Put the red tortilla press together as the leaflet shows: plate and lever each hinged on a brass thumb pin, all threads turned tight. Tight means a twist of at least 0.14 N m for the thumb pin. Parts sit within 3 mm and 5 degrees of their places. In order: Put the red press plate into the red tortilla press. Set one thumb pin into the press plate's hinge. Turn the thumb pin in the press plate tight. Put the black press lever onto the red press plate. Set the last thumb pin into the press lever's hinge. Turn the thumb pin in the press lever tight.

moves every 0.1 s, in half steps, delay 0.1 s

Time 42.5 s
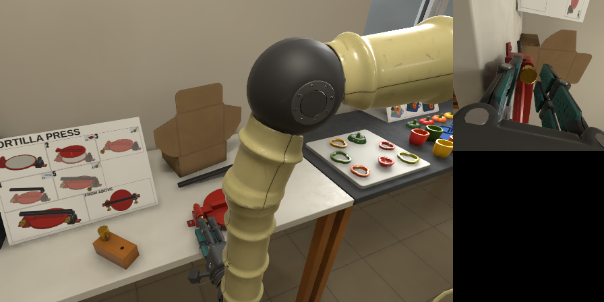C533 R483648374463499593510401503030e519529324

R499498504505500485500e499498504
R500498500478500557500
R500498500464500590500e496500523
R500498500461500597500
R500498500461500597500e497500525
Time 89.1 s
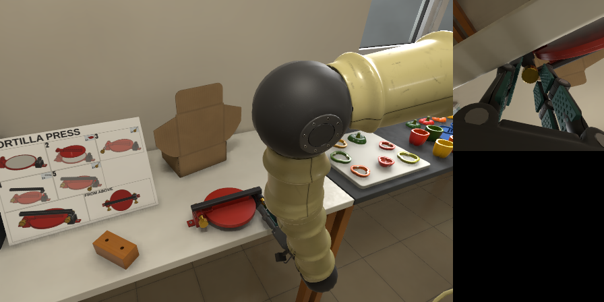C533 R531648393463500593426440470030e520535319

R500498502496500509500
R500500502471502571500e496498521
R500502500463500593500e494500532
R500500500463500595500
R500498500463500595500e495498529
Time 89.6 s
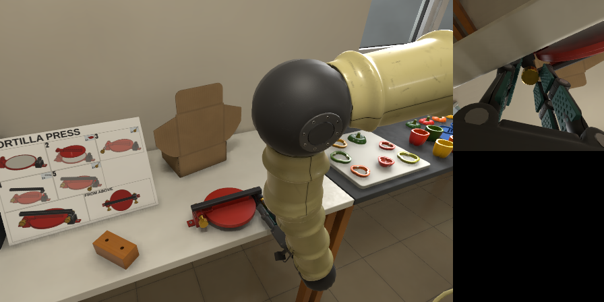C533 R531649394463500593443421477029e519534322

R502500500463500595500e495500536
R504500501463500595500
R504500501461500595500e495498538
R504500501461502595500
R504500501461502595500e496496542
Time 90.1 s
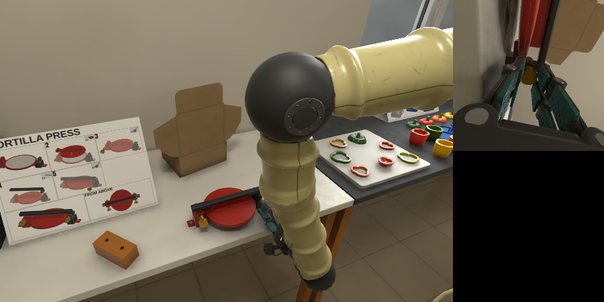C533 R531648394462499593529405511022e518534331

R504500501461500595500e496498545
R504500501461500595500
R504500501463502593500e498500545
R504500501461502595500e499502551
R504500501459500597500e500500553
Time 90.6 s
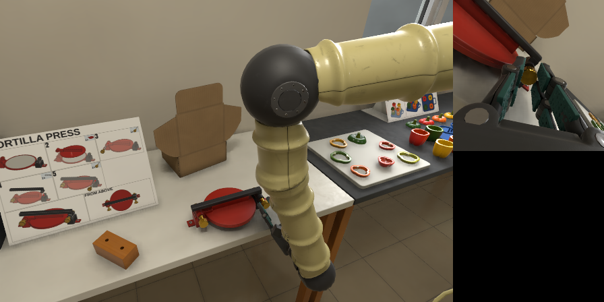C533 R531648394463499593586463535021e517534340

R504500501460500599500
R504500501460502599500e503502557
R504500501460502599500e504502564
R504500501459502597500e506504566
R504500501459502597500
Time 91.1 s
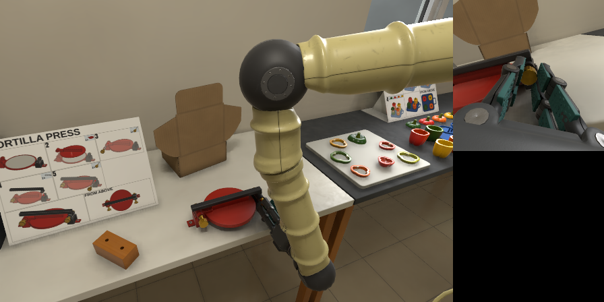C533 R531648394462500593569567528021e518535358

R504500501460502599500e510508565
R504500501460502599500e514510573
R504500501460502599500e516512572
R504500501460502599500e517512570
R504500499477500551510
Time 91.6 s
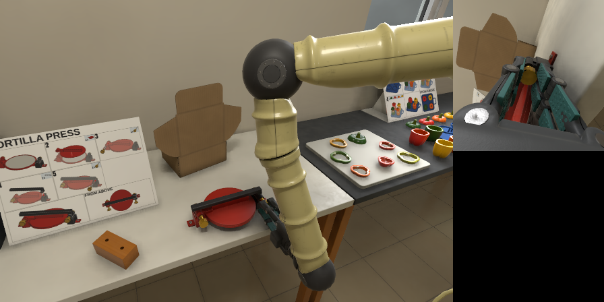C533 R531648394462499593483598494021e522538375

R505500495511502470508
R507500493533502414500e484488438
R504498489540500399500e485488430
R503500493541500396500e487490431
R502500498542502398500e490492437
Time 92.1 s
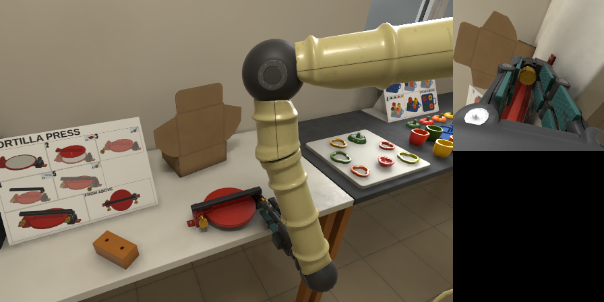C533 R532648393462500593528595512030e519536361

R502500498540502401500e493494440
R500500498539502403500e493492444
R500498498539502403500e496494446
R500498498538500401500e497492452
R500500498537500403500
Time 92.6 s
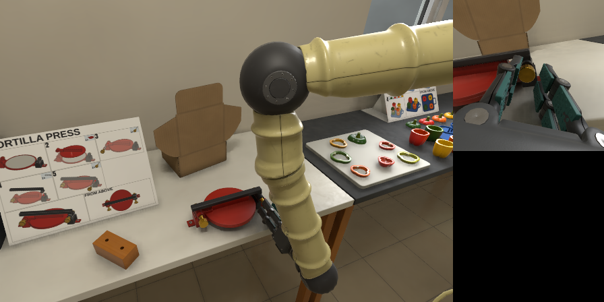C533 R532648393463499593590525536030e517534346

R502500500539502403500e499496453
R502498498538502401500
R500500500538500401500e502498455
R500500498539500403500e503502461
R500500500539500403500e503502465
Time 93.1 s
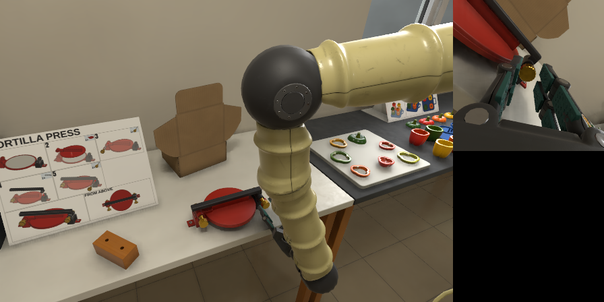C533 R532648393463500593574439529030e518534335

R500500500539500403500e503500465
R502498500537500405500
R502500498537502405500e504500467
R500498498537502407500e503500475
R500500498537500405500
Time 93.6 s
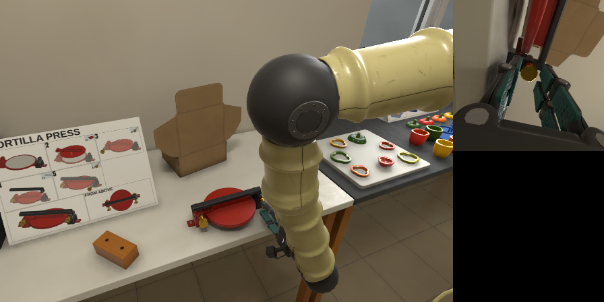C533 R532648393463500593485401493030e519534324

R500500502537500405500e505502473
R498500502537500405500
R497500505537500407500e503500483
R497500507537500407500
R497498507529502425483e503500485
